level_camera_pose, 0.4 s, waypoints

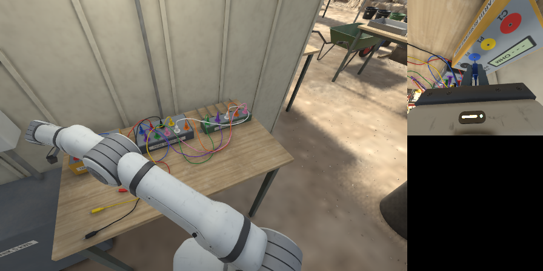R -471 610 523, 23 84 48, -90 -1 44, 12. Base. Camera 732, 0 72 69, 100 0 0
R382652381523584548410499544012 B500500500

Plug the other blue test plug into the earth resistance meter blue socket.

R383655382524584548410500544000
